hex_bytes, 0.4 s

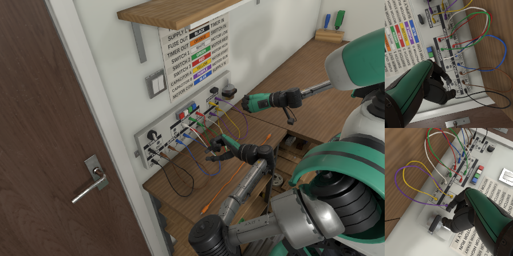R 186 644 950, -29 35 89, -92 15 -36, 7, tips 15 31 124, 15 63 126, 6 43 74, -10 41 66, -21 40 59. L -2 673 672, -92 38 -1, 7 14 -99, 8, tips 15 -31 124, 15 -63 125, 6 -44 74, -10 -40 66, -21 -39 60. Base. Camera 831, -6 63 78, 100 9 0

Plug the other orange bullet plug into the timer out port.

9796B46E49BD6F2B07EB6800800800800800800800800800800800800800800800812A6487C6B3722594EB6800800800800800800800800800800800800800800800800800800
